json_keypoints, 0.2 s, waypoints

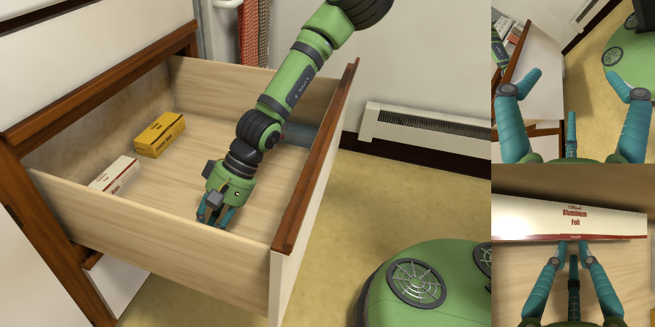R 566 -321 36, 58 17 -80, 81 -21 55, 23. L 342 53 155, -48 -80 -36, -73 59 -35, 102. Camera 629 80 547, -28 -71 -64, -92 38 -3
{"right": {"points": [496.3, -340.7, 131.1, 548.8, -316.2, 23.8, 583.6, -325.3, 47.4]}, "left": {"points": [398.9, 149.4, 198.0, 297.1, 89.1, 133.9, 386.2, 17.2, 176.0]}}

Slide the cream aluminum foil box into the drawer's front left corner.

{"right": {"points": [498.6, -324.5, 131.5, 549.4, -297.1, 24.2, 584.7, -306.8, 47.0]}, "left": {"points": [398.9, 149.5, 198.0, 297.0, 89.2, 133.9, 386.1, 17.3, 176.0]}}
